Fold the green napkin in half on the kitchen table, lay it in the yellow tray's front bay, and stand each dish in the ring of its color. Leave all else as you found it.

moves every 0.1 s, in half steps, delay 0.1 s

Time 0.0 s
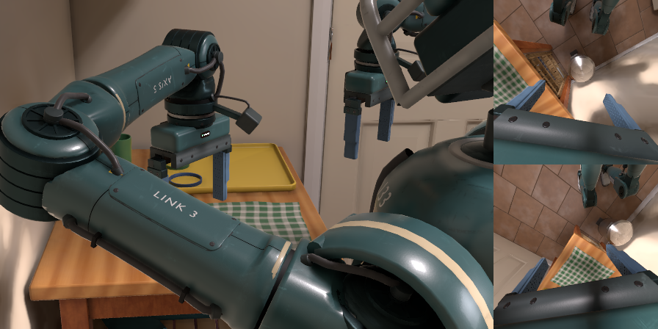C520 R551582489500600499440500420110e626529495 L482591444500600499439499421110e456547375

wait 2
B500497501
B501493502
B501489502
B501486503
B501484504
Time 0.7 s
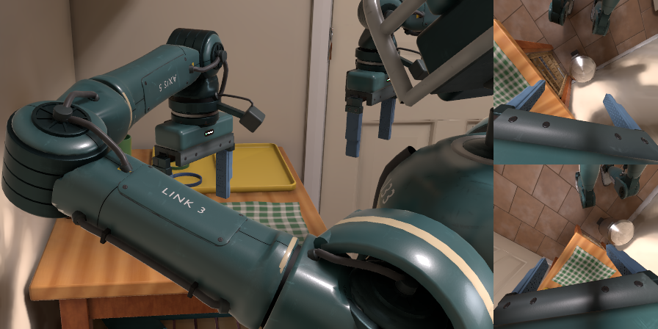C520 R553582492500600499440500420110e627529497 L483591447500600499439499421110e457547377

B502481505
B502478505
B502475505
B502473506
B503471507
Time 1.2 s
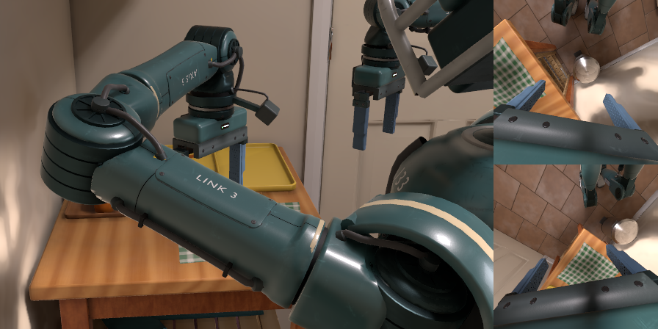C520 R557582502500600499442500419110e631528508 L488591455500600500441499419110e463547384

B503469508
B503467508
B503465508
B503464508
B504463509
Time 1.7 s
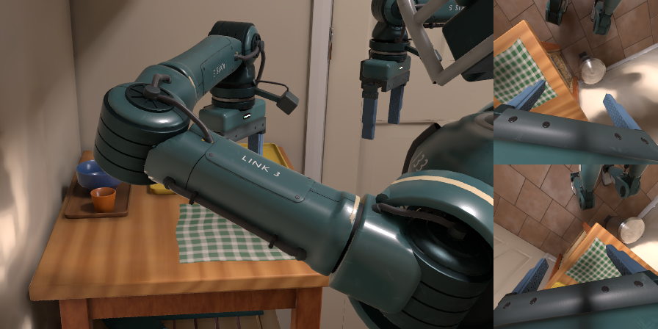C520 R563582517500600499444500417110e637528525 L496591469500600499443499418110e473547396

B504462509
B504463509
B503462509
B503462509
B503462509
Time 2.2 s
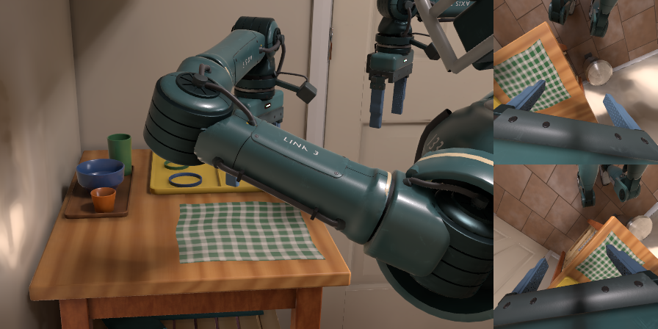C520 R570582535500600499447500415110e643528545 L504591484500600499446499416110e484547411

B504463508
B504464508
B503466508
B503467508
B503468508
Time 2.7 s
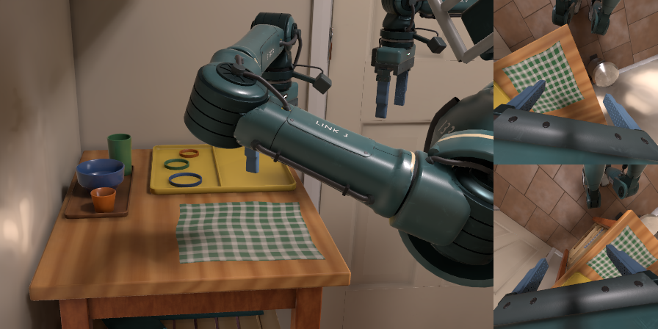C520 R575582552500600499450500414110e649529565 L512591499500600499449499414110e493547426

B503470507
B502473506
B502476506
B502478505
B502480505
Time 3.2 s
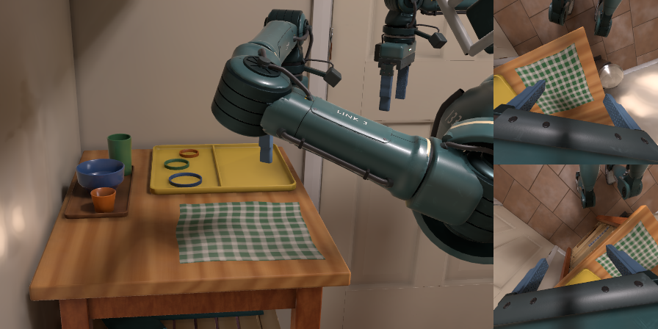C520 R579582564500600499452499412110e652529580 L517591510500600499451499413110e501547437

B501483504
B501487503
B501490502
B501493502
hold
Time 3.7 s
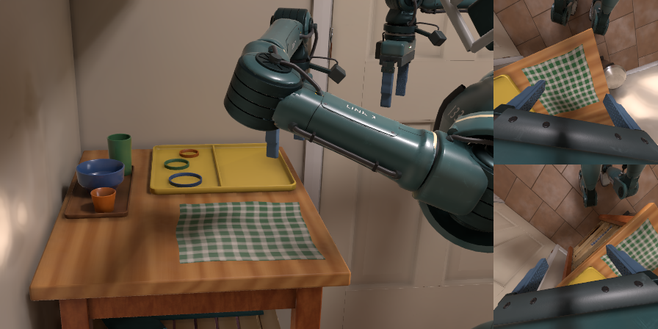C520 R581582572500600499453499412110e654529589 L520591517500600499452499412110e505547444

B500498501
B501495502
B502490504
B504485506
B505480508
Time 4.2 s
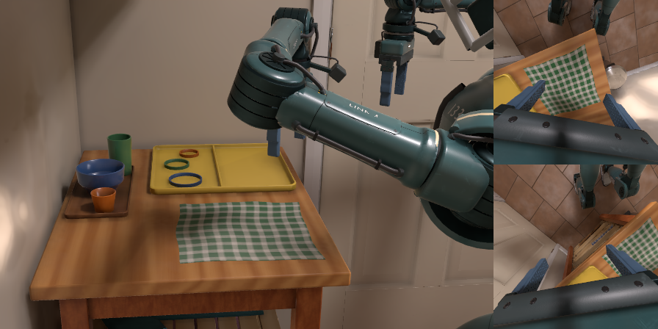C520 R581582575500600499454500411110e654528592 L520591519500600499453499412110e506547446

B506476510
B507473512
B509469514
B509467515
B509465515
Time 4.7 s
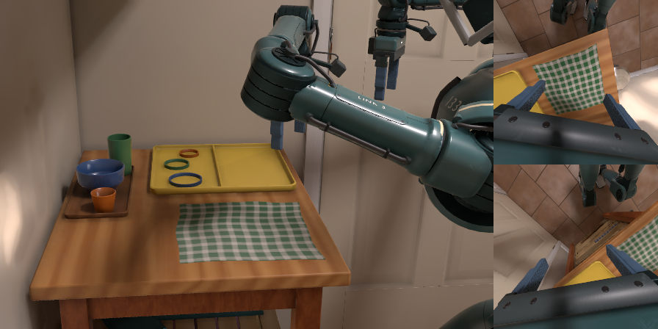C520 R580581589500600500458500409110e653528608 L522591530500600500457499410110e510547455

B509465515
B510465515
B510465515
B509467515
B508469514
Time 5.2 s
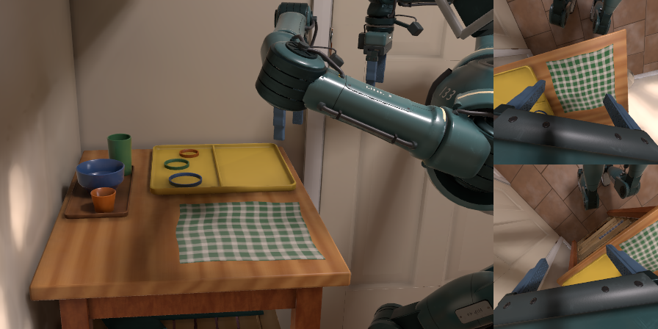C520 R578582606500600499463500407110e649528629 L523591544500600499463499407110e516547469

B507472512
B506476510
B505481508
B504485507
B503489505
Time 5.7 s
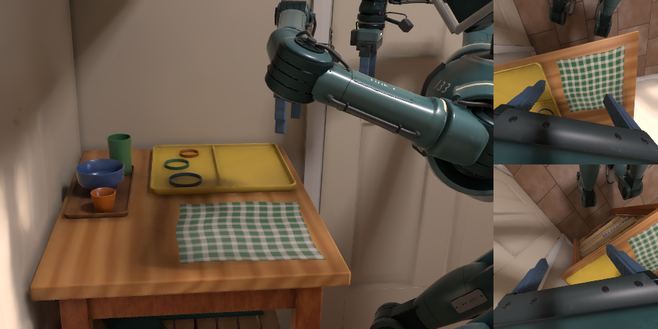C520 R575582618500600499467499405110e645529646 L523591554500600499467499406110e520547479

hold
hold
hold
hold
hold
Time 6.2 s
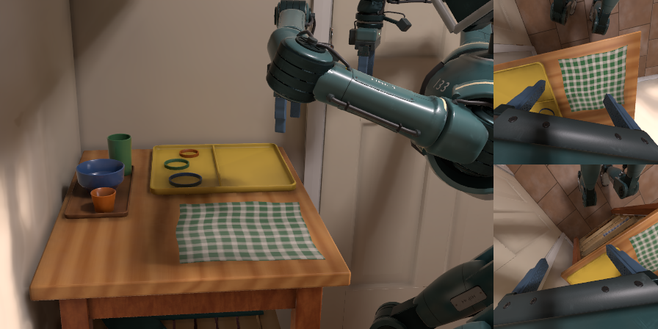C520 R575582620500600499468500405110e645529649 L523591555500600499467499406110e520547481

hold
R498504499497502500460 L500502497500498500460
R490524500484514511460 L495510486500484500460
R479546502470526520460 L489522474500468500460
R474556505462532524460 L487528468500458500500
R474554505464532525460 L486528465500458500500
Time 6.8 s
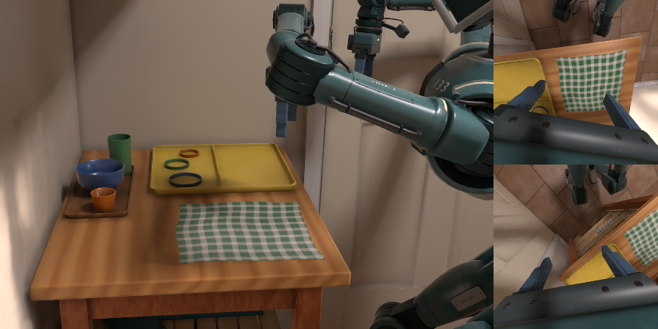C520 R573587620492599488459486410090e647537653 L522593552500600499479499402110e520548478

R478546503470528520460 L488522469500464500500
R482532501477522515464 L491516478500474500460
R483528500480518513500 L491514481500478500460
R480530500479518515500e480666500 L493516480500476500460
R470534503470524520500e486670475 L490522473500466500460
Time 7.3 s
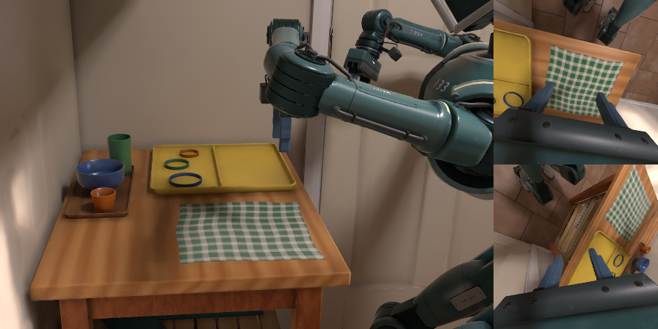C520 R567598620469589466444454431045e651575662 L519599545500600500511500401075e520550470

R464540508465532521500 L485526467500458500500
R460542513472534511500 L485528464500456500500
R459536512481532499500 L485528464498458499500e505506466
R464526511492524487500 L489524472500466500500
R473520510503516480500 L493516480500476500500
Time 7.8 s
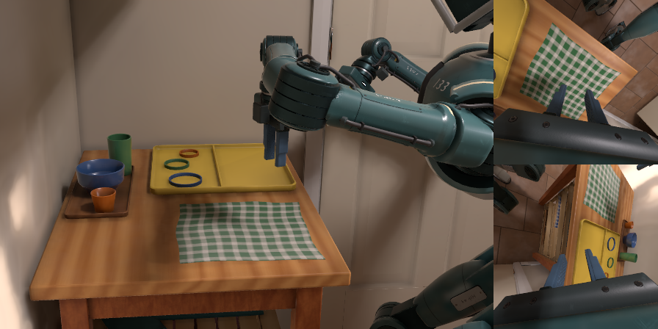C520 R557608623448574458436433463036e650605655 L515606536500600499546499411035e520552461

R477518511505512476500 L493514482500480500500
R479516512505514476500 L493514482500478500500
R477516515505516474500 L493516480500476500500
R472514514505516469500 L491516478500476500500
R467514511507516468500 L491516478500474500500
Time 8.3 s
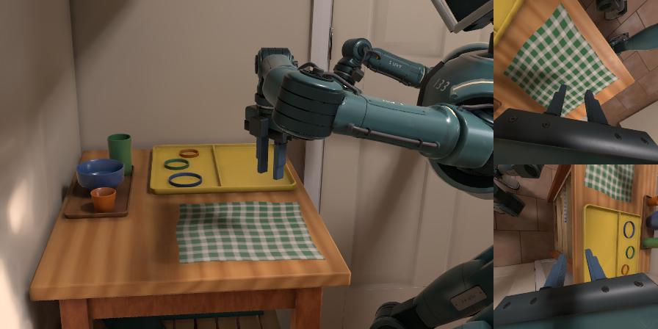C520 R550613626461586467418451471036e639594661 L513610530500600500566500425035e521554456

R462514511507518463500 L489520474500468500500
R452514514508522456500e384490489 L487526468500460500500
R448514509510526450500e385462487 L485530464500456500500
R452510504511526448500e388450480 L486528462500456500500
R456510492510522456500e403454473 L486528462500456500500
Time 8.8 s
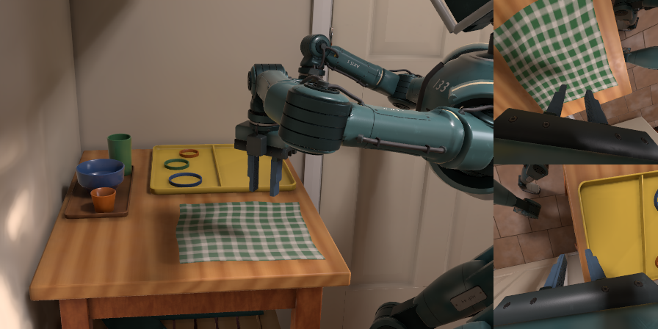C520 R538618629493597478401490487036e609595658 L510617522500600500587500451035e523557449

R456510482511518466500e414458469 L485530464500456500500
R450512460509510482500e431462469 L485530464500456500500
R443514436508500499500e443462470 L485528464500456500500
R443514413508496509500e447460468 L486526465500458500500
R449514398507494510500e447474461 L489522472500466500500
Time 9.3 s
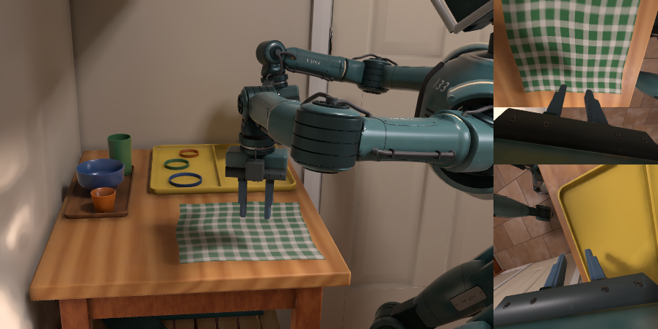C520 R524621620516598486401516500036e586583650 L506625512500600500600500491035e527561440

R451514392507494510500e442488450 L493512482500480500500
R452514387507494510500e438498439 L498506493500492500500
R452512390507494510500 Le501494498
R452514390506494509500 L500498500
R452512393506494509500
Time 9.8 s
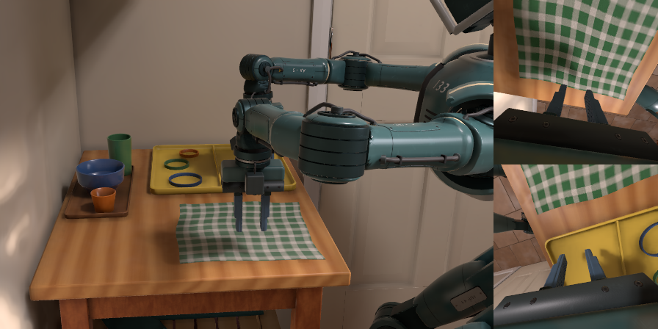C520 R511625591508600495400507496036e570579634 L504628508500600500600500509035e528562437

R456514398506496509500
R464510414504496508500
R475506439504496505500
R483502465502498504500
R492502487
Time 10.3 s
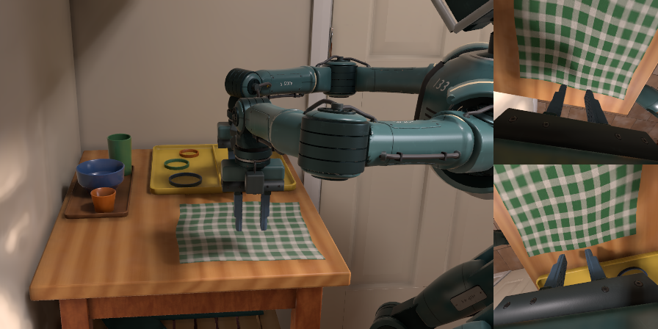C520 R500628566501600500400501491036e558578614 L504628508500600500600500509035e528562438

hold
hold
R502504501 L500504500
R503524500 L502524501
R501544498 L503546502500498500500
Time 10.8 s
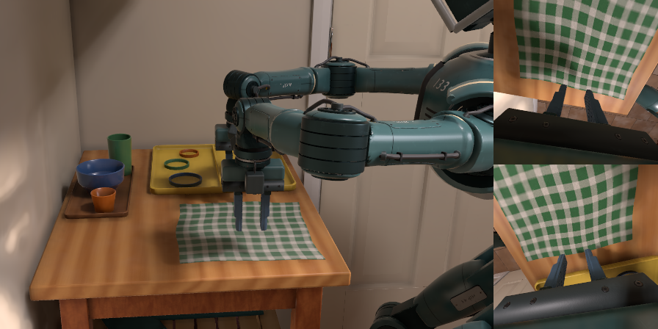C520 R499628564500600500400500491036e557578612 L504628508500600500600500508035e528562438

R501552498500498500500 L503554502
R503548500 L503550502
R503538500 L502540501
R500530500500500500487 L500530500502500501488
R497518500 L500518500
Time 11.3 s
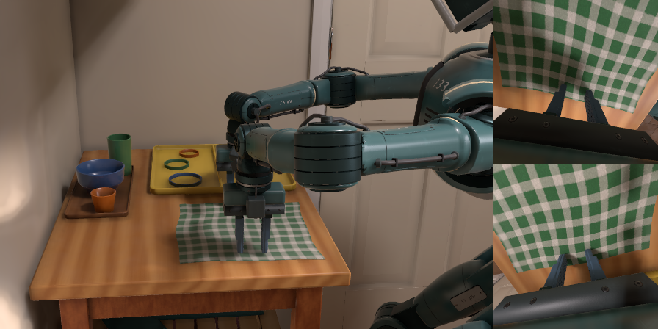C520 R500640564500600500400500490036e558584612 L505641508500600500600500509035e527567439

R500510500500500500477 L500512500500500500490
L500514500
R500512500500500500492
R499510502500500500494 L500514497500500500490
L500512497500500500490
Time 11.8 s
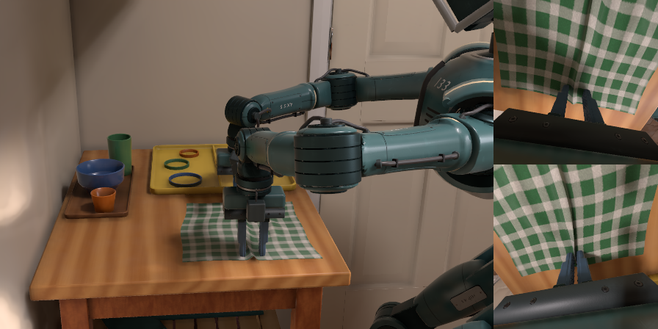C520 R500642564500600500400500490007e558585612 L505642509500600500600500509025e526568439

R499508502 L500510497500500500490
R499506502 L498510499500500500492
L498510499500500500494
L500510497
hold
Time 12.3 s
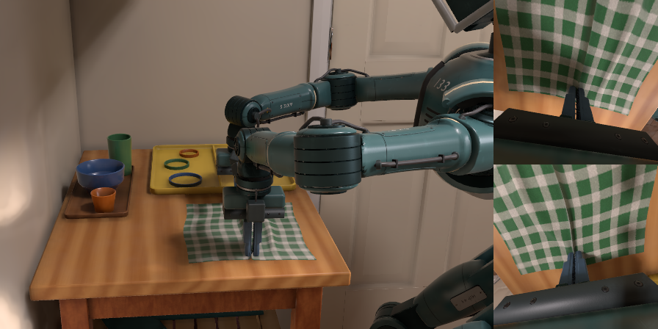C520 R500642564500600500400500490002e558585612 L505642509500600500600500509004e527568439

hold
R499490502 L500490497
R499468502 L500468497
R493442500501500506500 L493442500498500506495
R484426498499500512500 L484426498498500513500e508462496
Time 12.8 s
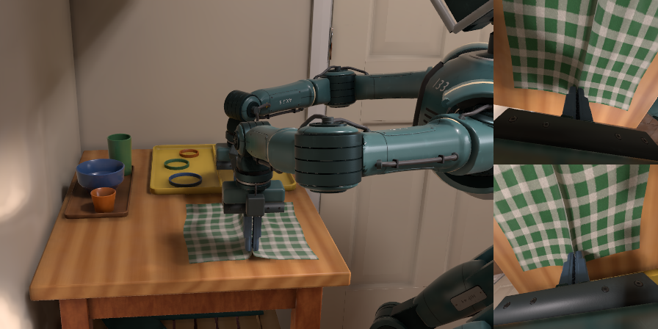C520 R500637564499600500400499490002e558583612 L505637508499600500600501509003e527567438

R472416497499500519500 L471416496499500519500
R461412496497500525500 L461412496498500523500
R448414494496500529500 L449414495497500528500
R439422495497500530500 L439422495496498532500
R435440494499500529500 L435442494497498530500
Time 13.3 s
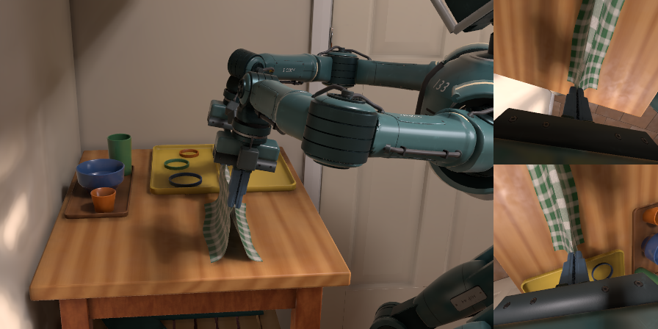C520 R489614563478597498403477490002e558572613 L494614507478597498597522509002e530557437

R438464494497500528500 L439464495497500528500
R452498494497500520500 L452496494497500520500
R474526498499500512500 L472526497499500512500
R504548501501500498500 L504548501501500498500e497510500
R534560505502500487500 L535560503501500486500
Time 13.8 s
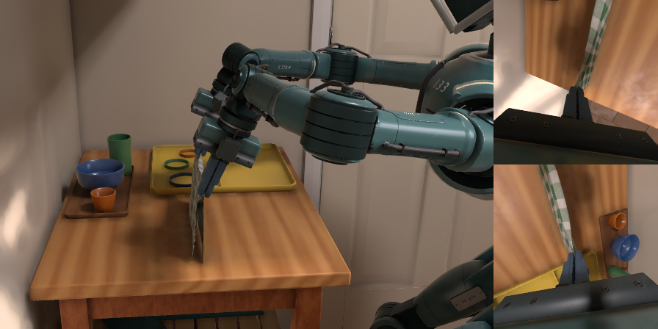C520 R477610561461592496409460491002e557570610 L482610506460592496591540509002e529556438

R554562508503500480500e505534516 L554560505503500480500
R565560506502500474500 L565560506503500475500
R572556506503500472500 L571556508503500472500
R574554507503500472500 L574554507503502472500
R578550508502500474500 L578550508502500474500
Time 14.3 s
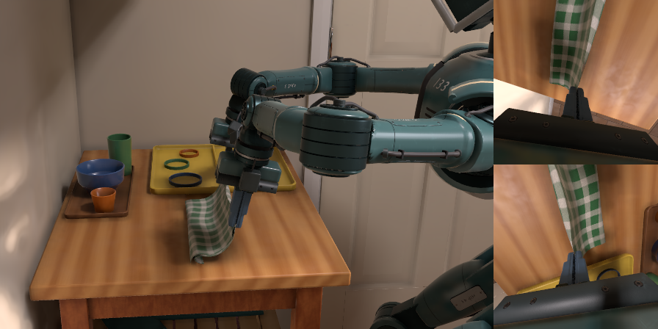C520 R494628563481598499402481490002e558578615 L499628508481598498598519509002e529561437

R580544507502500477500 L580542509502500477500
R577538507503500480500 L578536508503500480500
R570532507502500484500 L570532507502500484500
R558526506 L558526506
R545520503500500497522 L544520505500500497522e496502505
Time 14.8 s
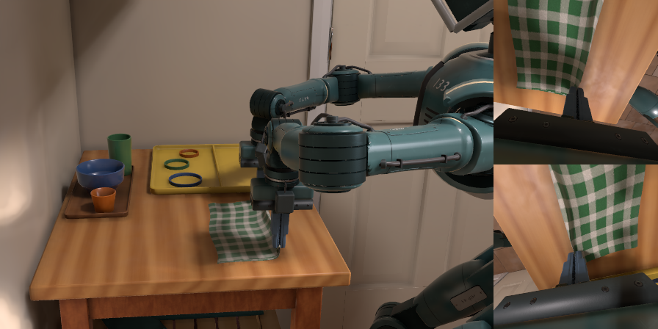C520 R514638565499600500401499490002e562585622 L519638510499600500600501510002e528566437

R526510502 L526512502
hold
hold
hold
hold
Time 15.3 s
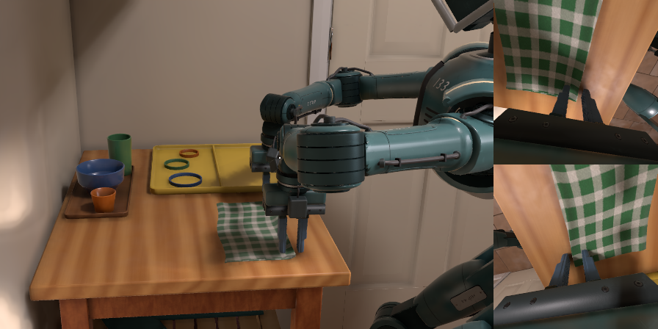C520 R519640565500600500400500490024e565587625 L524640510500600500600500510024e528566437

R500498500500500500511 L500496500500500500511
R500484500 L500484500
R500468500 L502470501
R500458500 L502458501
R502454501 L500454500
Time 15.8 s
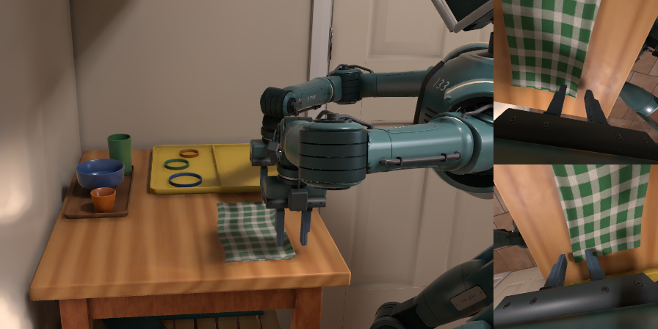C520 R519636565500600500401500490035e564585625 L524636510500600500600500510035e528565437

R500460500 L500460500
R500472500 L500474500
L498488499
R500496500
L500500500
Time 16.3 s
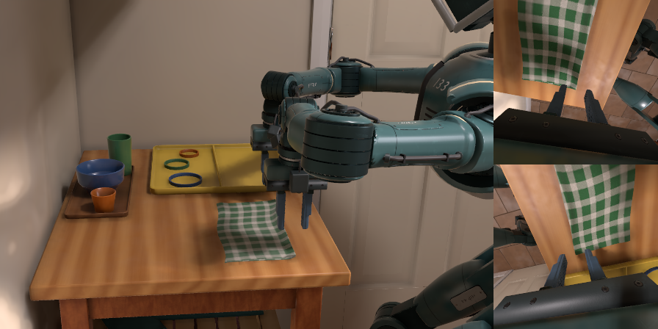C520 R519628565500600500401500490035e564581626 L524628510500600500600500510035e529562436

hold
R500506500 L502504501
R503524500500502500500 L503524502
R506544499 L503544502500502500500
R506550499 L503550502e493516510
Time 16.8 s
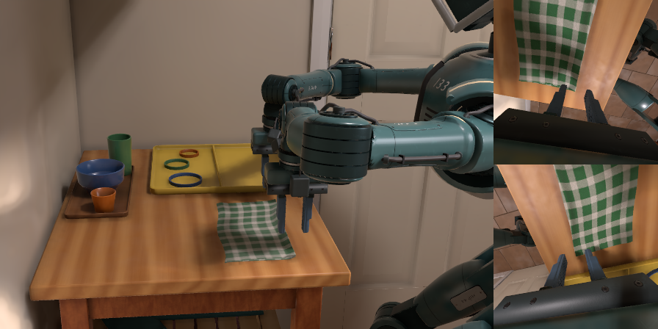C520 R519631565500600500400500491035e564582626 L524632510500600500600500509035e529563436

R506544499 L503544502e494510508
R503538500 L502536501
R500530500500500500488 L500528500500500500488
R496518499 L496518499
R491508498500500500480 L490508500500500500476
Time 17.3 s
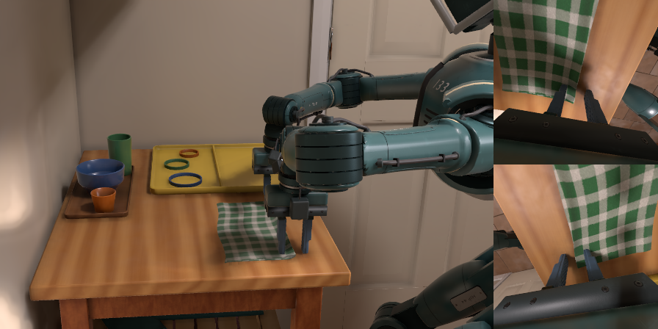C520 R520642565500600500400500491026e565588626 L525642511500600500600500509029e527567438

R490508500 L488506499
R490508500500500497493 L490508497501500498492
R488508499501500498495 L490506497501500498495
R488506499 L488506499
L491504498
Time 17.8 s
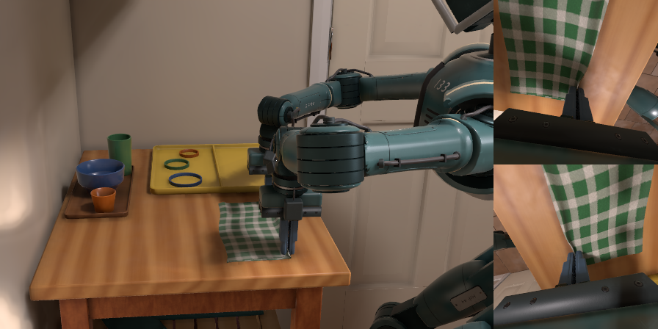C520 R517642565500600500400500491003e564587624 L522642511500600500600500509003e527567438

R497504500498500499500
hold
hold
hold
R493480500500500500500 L494478498499498502500
R483454500500498503500 L488452499
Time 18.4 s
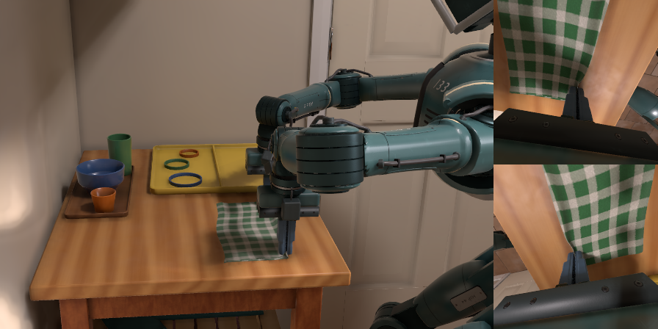C520 R516642565500600500400500491002e564587624 L521642511500600500600500509002e527567438

R476428499499496504500 L483428500499498504500
R472412501498496506500 L476414502501496506500
R461404509498498509500 L464406511498496509500e502456507
R454406518499500512500 L456406520497498510500e496452522
R449412535498500513500 L451412536498500513500e489456539
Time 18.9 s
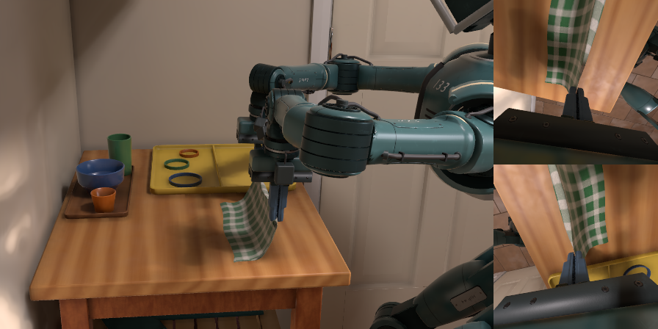C520 R509622566495600499401495489002e561577622 L515622511495600500599505512002e529559438

R451422553500500513500 L451424553499502514500e484460553
R456446579504500511500 L458446581504502511500
R466470599508500506500 L467472602508500506500
R474488613509500504500 L474490613509500504500
R479498616509500504500 L477498615510500503500
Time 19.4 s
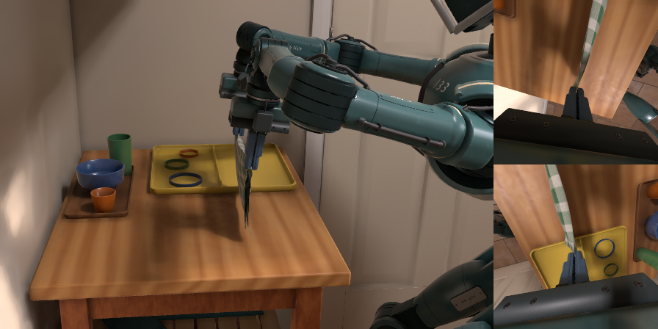C520 R497604583485599502402486488002e564567626 L503604530485599502598515512002e523550455

R479500616509500504500 L479500616512500504500
R479500616510502503500 L480502617511502506500
R480500615510502503500 L480502615509502504500e496502599
R480500615511500506500 L480502615509500504500e503504597
R481500613511500506500 L478502613511500506500e509510596
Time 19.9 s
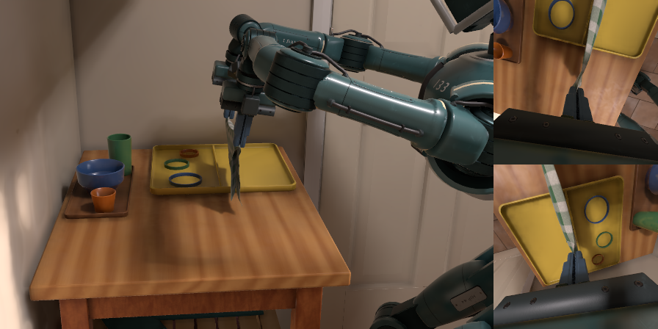C520 R490604615482598511402484487002e570566634 L497604561482598510598517512002e519550482

R482500609509502504500 L479504609511500506500
R482502591508502503500 L479504592509500504500
R483504577505500504500 L480506577
R482506564 L480506565503500502500
R484510553502500504500 L484510553502500504500
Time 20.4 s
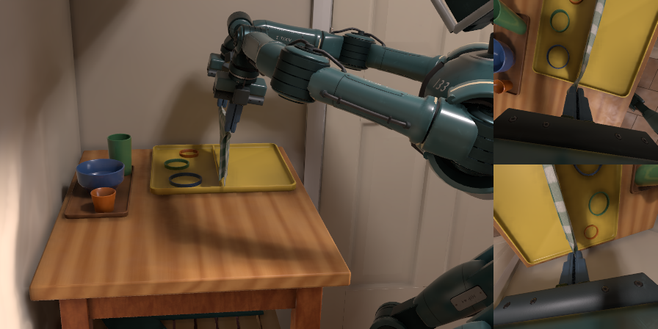C520 R485604643479596518403481487002e571565636 L492604589479596517597519513002e524554507

R493522530501500506500 L490526530501500506500
R504538511 L502540511500500507500
R519550504501500506500 L519550501
R536556505501500506500 L535554503501500506500
R550558507499500504500 L548558506501498506500
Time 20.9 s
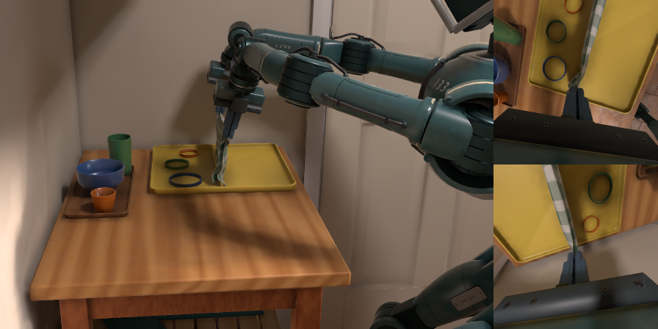C520 R485612651475595518404477486002e574570640 L492612596475595518596523513002e526559515

R555556506499500504500 L557556507499498504500
R560552507499500504500 L561552505499500504500
R564550508499498504500 L566548509499500504500
R567546507498498506500 L567544507498500506500
R564540508500500507500 L564540508500500507500
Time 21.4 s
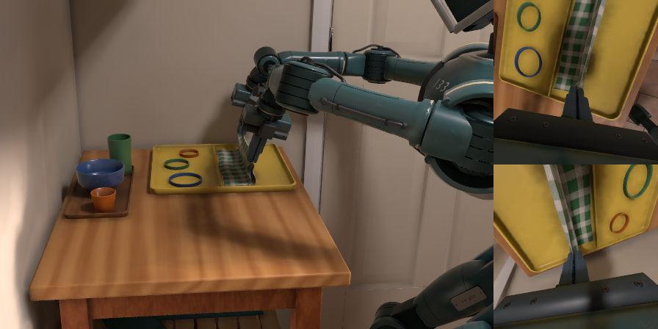C520 R501627652470594518405473486002e592578654 L507627598470594517595527514002e526562515

R556532509500500507500 L557532507500498507500
R545526506498498509500 L548526506498498506500
R536518505 L538518503499500504500
R528510503500500500518 L526512502500500503518
R514506501 L514504501
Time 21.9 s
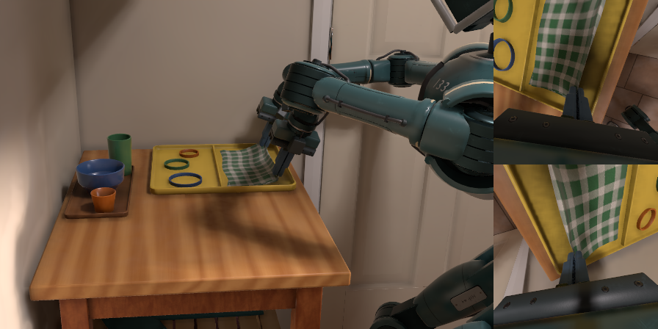C520 R516636654463592517407466485002e609581661 L522636600464592517593534515002e529563520

R504502501498500499500
hold
R500496500500500500510 L500498500498500499510
R503480500501500496500 L502480501501502496500
R504460501502502491500 L506460502502502491500
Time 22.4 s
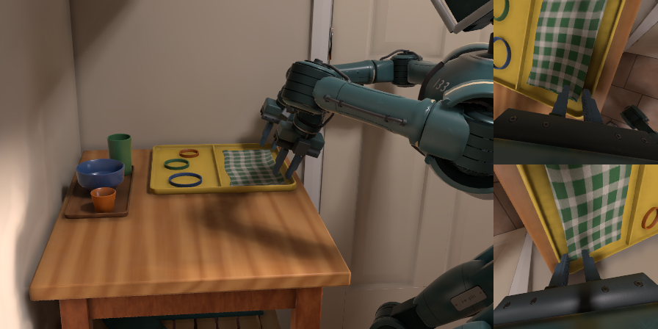C520 R518636654464592516407466485029e611581661 L524636600464592516593534515029e529563521

R503438500501502488500 L504438501501500488500
R503424500502502484500 L502424501501502486500
R503424500501502481500 L500424500501502481500
R500436497500502483500 L500436497501502481500
R498454499501500488500 L498454499501502488500
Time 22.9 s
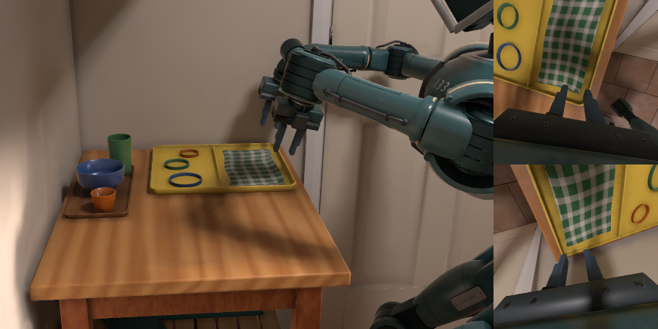C520 R518621655474595518404476486030e605575660 L525621600474595518596524514030e528557517

R500472500500500493500 L500472500502500494500
R502486501 L502488501500500497500
R500496500
hold
L500500500
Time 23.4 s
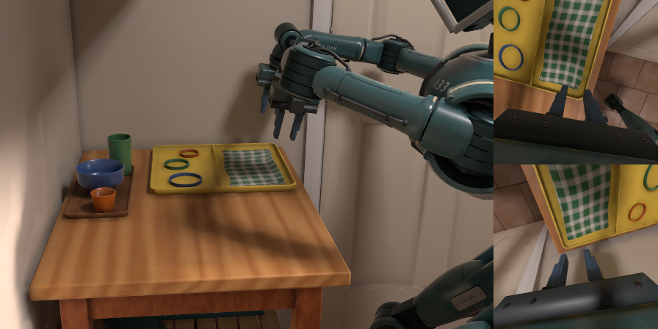C520 R519612654482597518402485487030e601572659 L525612600482597519598516513030e528555515

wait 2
B500500503
B501500513
B502501526
B503501539
L498500499 B504501551
